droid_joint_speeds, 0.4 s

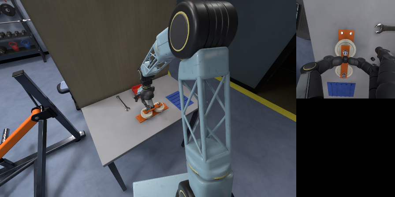R joints -4 27 7 111 -5 43 -11, 652 107 112, -1 0 -100, 90 43 -1, 12, tips 0 -20 157, 30 96 176, 0 15 160, -30 96 176. Torso joints 482. Camera 22 191 789, 72 -11 -69, -15 -99 0

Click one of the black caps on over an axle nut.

[-0.02, 0.07, -0.01, -0.04, -0.02, 0.04, 0.02, 1.00, 0.000, 0.000, 0.000, 0.000, 0.000, 0.000, 0.000, 0.000, 0.000, 0.000, 0.000, 0.000, 0.000]
